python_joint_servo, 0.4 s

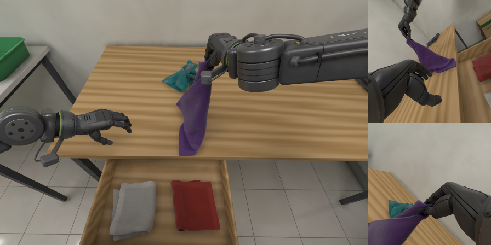R joints 120 42 -114 128 32 -63 98, 539 -68 1065, 52 13 -85, 83 19 53, 0, tips 11 33 104, 19 43 106, 3 41 106, -11 38 102, -23 40 92. L joints 73 87 -87 134 102 -27 -28, 392 185 923, 17 -28 -94, -46 82 -33, 50, tips 13 -8 104, 17 -71 106, 3 -71 105, -10 -71 102, -23 -73 92. Torso joints 660. Base. Head 0 52. Camera 128 1 1323, 61 0 -79, 0 -100 0
right.servo_j([2.093, 0.728, -1.985, 2.235, 0.553, -1.098, 1.706])
right.gripper.move(0.000)
right.move_thumb(0.011, 0.033, 0.104)
right.move_index(0.019, 0.043, 0.106)
right.move_middle(0.003, 0.041, 0.106)
right.move_ring(-0.011, 0.038, 0.102)
right.move_little(-0.023, 0.040, 0.092)
left.servo_j([1.275, 1.518, -1.510, 2.345, 1.789, -0.477, -0.484])
left.gripper.move(0.050)
left.move_thumb(0.013, -0.008, 0.104)
left.move_index(0.017, -0.071, 0.106)
left.move_middle(0.003, -0.071, 0.105)
left.move_ring(-0.010, -0.071, 0.102)
left.move_little(-0.023, -0.073, 0.092)
torso.move(0.660)
base.move(0.000, 0.000, 0.000)
head.move(0.001, 0.909)

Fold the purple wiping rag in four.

right.servo_j([2.142, 0.796, -1.932, 2.239, 0.420, -1.003, 1.702])
right.move_thumb(0.019, 0.073, 0.078)
right.move_index(0.014, 0.017, 0.091)
right.move_middle(0.005, 0.026, 0.097)
left.servo_j([1.267, 1.586, -1.515, 2.370, 1.849, -0.405, -0.534])
left.move_index(0.018, -0.071, 0.105)
head.move(0.003, 0.909)
